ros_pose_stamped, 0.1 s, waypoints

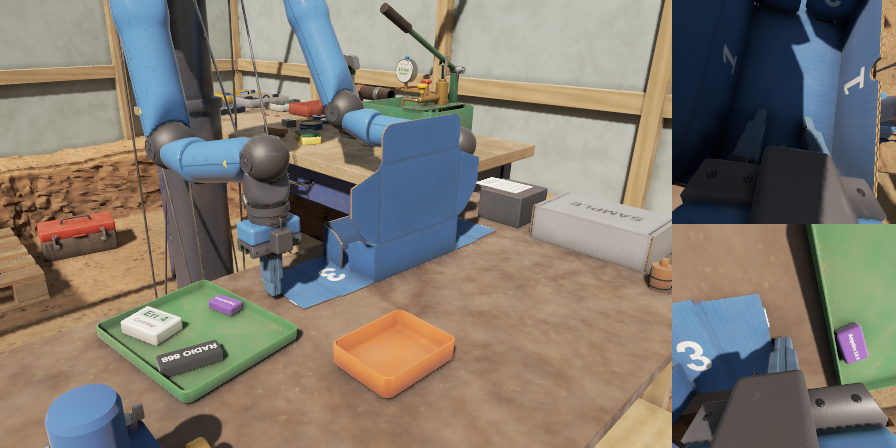R 475 -252 23, 0 1 -100, -15 -99 -1, 0. L 528 95 21, -9 -59 -80, -99 15 0, 46. Base. Camera 1081 -767 440, -62 70 -36, 75 66 0
right_pose: {position: {x: 0.4749, y: -0.2519, z: 0.0233}, orientation: {x: -0.997, y: 0.073, z: 0.000, w: 0.003}}
right_gripper: {position: 0.0000}
left_pose: {position: {x: 0.5281, y: 0.0947, z: 0.0208}, orientation: {x: 0.620, y: -0.719, z: 0.205, w: 0.237}}
left_gripper: {position: 0.0460}
base: {forward: 0.0000, left: 0.0000, turn_left: 0.000}

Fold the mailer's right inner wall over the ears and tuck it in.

right_pose: {position: {x: 0.4764, y: -0.2508, z: 0.0132}, orientation: {x: -0.997, y: 0.072, z: 0.000, w: 0.002}}
left_pose: {position: {x: 0.5281, y: 0.0936, z: 0.0133}, orientation: {x: 0.618, y: -0.718, z: 0.209, w: 0.242}}
left_gripper: {position: 0.0455}
base: {forward: 0.0002, left: -0.0001, turn_left: 0.000}
